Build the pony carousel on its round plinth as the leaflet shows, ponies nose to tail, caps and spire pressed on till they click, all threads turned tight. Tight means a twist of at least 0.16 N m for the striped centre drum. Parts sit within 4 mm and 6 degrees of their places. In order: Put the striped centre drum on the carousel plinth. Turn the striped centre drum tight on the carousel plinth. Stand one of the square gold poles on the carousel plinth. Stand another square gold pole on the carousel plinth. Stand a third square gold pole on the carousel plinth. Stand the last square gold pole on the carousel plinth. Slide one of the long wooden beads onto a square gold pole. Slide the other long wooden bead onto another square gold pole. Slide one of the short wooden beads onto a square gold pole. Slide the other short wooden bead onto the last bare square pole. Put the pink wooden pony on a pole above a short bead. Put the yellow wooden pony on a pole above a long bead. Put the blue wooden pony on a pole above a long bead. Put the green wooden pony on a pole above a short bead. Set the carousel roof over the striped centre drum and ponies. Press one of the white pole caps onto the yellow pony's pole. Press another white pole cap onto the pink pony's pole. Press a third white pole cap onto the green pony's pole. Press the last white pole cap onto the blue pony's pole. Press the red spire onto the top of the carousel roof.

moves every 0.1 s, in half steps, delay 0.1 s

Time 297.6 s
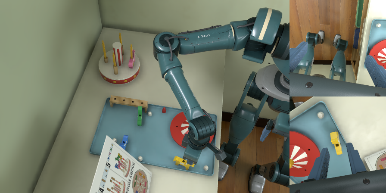C555 R540737353500600500455500411034e517672423 L605703347500600501409500541110e672653315

hold
hold
hold
R503514508
R504530515
R502546514
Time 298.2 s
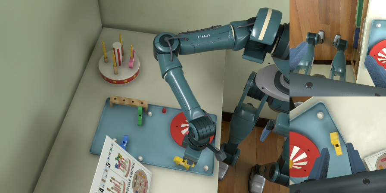C555 R541739353500600500454500411034e517673424 L605703347500600501409500541110e672653315

R499554506
R499550502
R499540502
R502530501
R500522500
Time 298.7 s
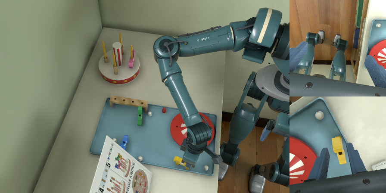C555 R541751355500600500454500411034e518677424 L605703347500600501409500541110e672653315

R500512500
hold
hold
R500500500500500500466
hold
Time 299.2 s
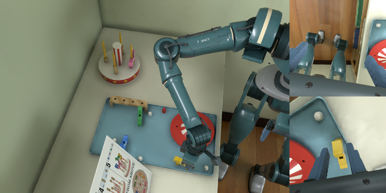C555 R541754355500600500454500411034e518678423 L605703347500600501409500541110e672653315

hold
hold
hold
hold
R500496500
R500486500
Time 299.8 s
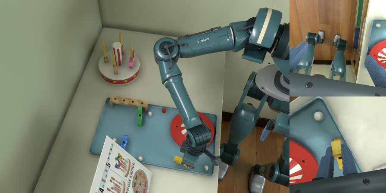C555 R541754355500600500454500411015e518678423 L605703347500600501409500541110e672653315

R498474499
R498460499
R501452498
R501454498
R500466500
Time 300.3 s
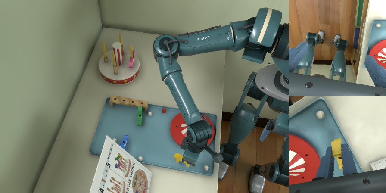C555 R541746355500600500454500411015e517676425 L605703347500600501409500541110e672653315

R500482500e498488504
R500494500e499492502
Re499498502
hold
hold
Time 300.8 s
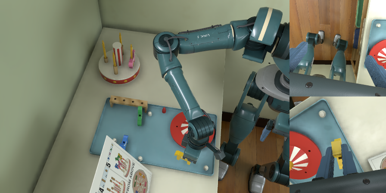C555 R541741355500600500454500411015e517673425 L605703347500600501409500541110e672653315

R495490511500506500500
R488482525500514500500
R475478550500528500500
R462476573500540500500
R452472592500552500500
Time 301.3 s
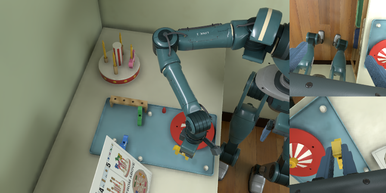C555 R538739360500600500445500416015e516672432 L605703346500600501409500541110e672653315

R447470603502558501500
R444468608502562501500
R444468608503560499500
R444468608500560500500
R444470608502562501500e550494601
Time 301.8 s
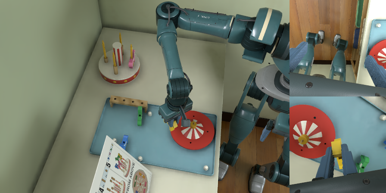C555 R524731387500600500410500455015e522669462 L605703347500600501409500541110e672654315

R444470608502560501500e553502591
R443468610503562499500e558502585
R443468610500562500500e558500571
R444470608502560501500e553500560
R444470608502560501500e549502549
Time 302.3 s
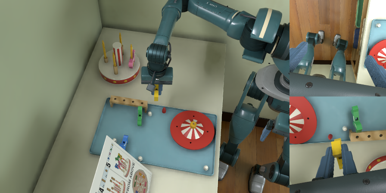C555 R509722416501600499401501511015e537668487 L605703347500600501409500541110e672653315

R445468607502560501500e544500542
R443468610502562501500e539500533
R444468608502562501500e529500523
R445470607502560501500
R444468608502560501500
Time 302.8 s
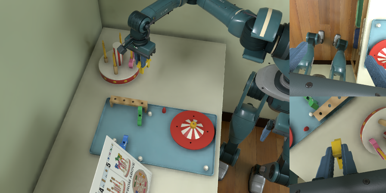C555 R494714446501600499423502563015e548668497 L605703347500600501409500541110e672653315

R444468608501560503500
R443470610501560503500e500476500
R446476605502558501500e492472494 Le500502500
R447484603502558501500
R446492600503558504500
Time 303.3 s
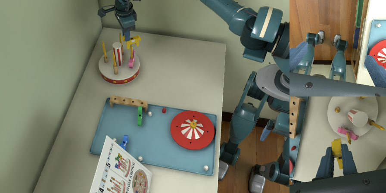C555 R479707474501600498468503595015e549663498 L605703347500600501409500541110e672653315

R446498600503556504500
R453500590502548501500
R464502569502538501500
R476514539504524502500
R487528518504510502500
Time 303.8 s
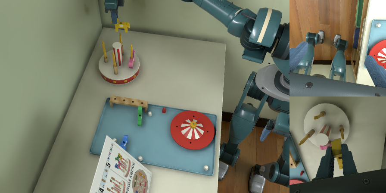C555 R467706498500600497515503599015e541661490 L605703347500600501409500541110e672654315

R495536506502502501500
R497534501
R498522499
hold
hold
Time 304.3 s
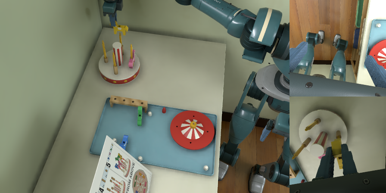C555 R465714501500600498520502598015e539663489 L605703347500600501409500541110e672654315

hold
R498512499
R498522499498498499500
R498524499
R498520499e500514500
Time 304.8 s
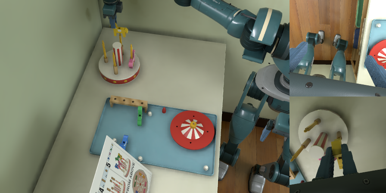C555 R465717501500600497519502598015e539664489 L605703347500600501409500541110e672654315

R500518500
R500516500
R500516500
R500516500
hold
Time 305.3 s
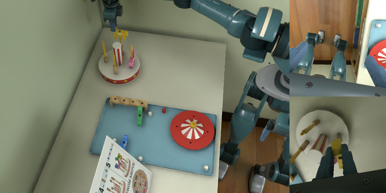C555 R465722501500600497519503598015e539667489 L605703347500600501409500541110e672653315

R500502500
hold
hold
R500516500
R501532498
R501544498
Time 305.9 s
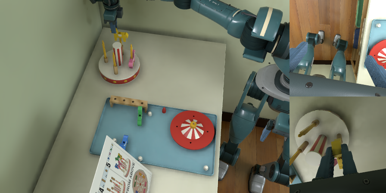C555 R465725501500600497519503598015e539668489 L605703347500600501409500541110e672653315

R500546500
R500544500
R500540500
R500530500
R498520499
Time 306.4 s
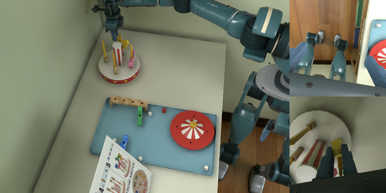C555 R465736500500600497519503598015e538672488 L605703347500600501409500541110e672653315

R501510498
hold
hold
hold
R499500502500500500513
hold
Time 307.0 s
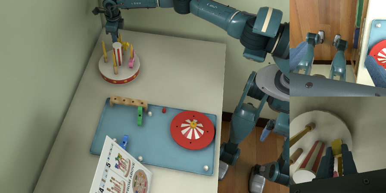C555 R465738500500600497519503598015e538673488 L605703347500600501409500541110e672653315

hold
hold
R501496498
R499478497
R500454500e510488507
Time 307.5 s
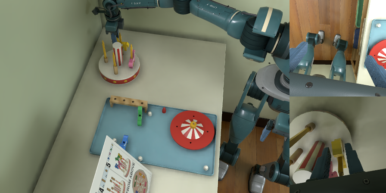C555 R465738500500600497519503598028e538672488 L605703347500600501409500541110e672653315

R499432497e510482507
R498422490500504500500
R498436468500510500500
R498460445500518500503
R496482422500528500500
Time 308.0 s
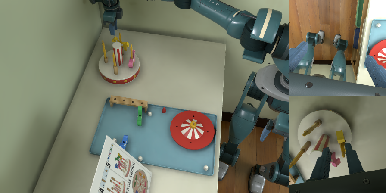C555 R464722497499600497522503598028e539667489 L605703347500600501409500541110e672654315

R496494409499532502505
R497500420499528502500
R499500439500522500500e492508494
R497500452500518500500e493508492
R498500454500516500500
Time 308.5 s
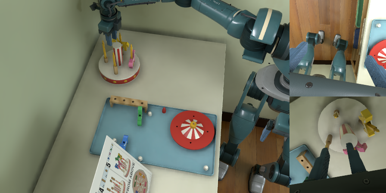C555 R464719478499600498545502589033e539666489 L605703347500600501409500541110e672654315

R499500457500516500500
R498500454498516499500
R498500454497516501500
R498500450499518502500
R496500431500524500500
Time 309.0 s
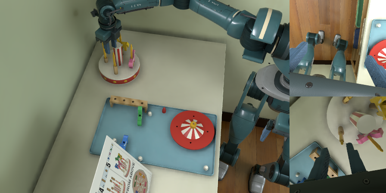C555 R464719466499600498558502582033e537666487 L605703347500600501409500541110e672654315

R496502409500532500500
R495502388500538500500
R496502377500542500500
R496502373500546500500
R495502370499548502500
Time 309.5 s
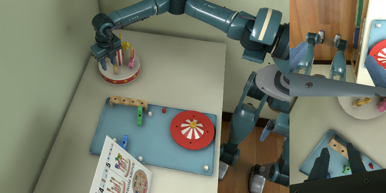C555 R463719441499600499580501561033e529666477 L605703347500600501409500541110e672654315

R495502370500546500500
R497500371500546500500
R503500372500546500500
R514500373499548502500e475504416
R530500376499548502500e482500428
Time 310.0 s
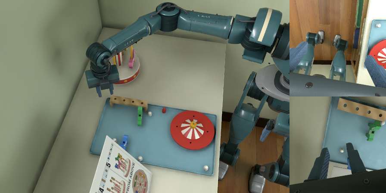C555 R462719406500600500598500522033e519669455 L605703347500600501409500541110e672654315

R544500384497546501500e489500441
R552500396498542499500e493500447
R549504415500536500500
R535520444500524500500
R520536468498514499500
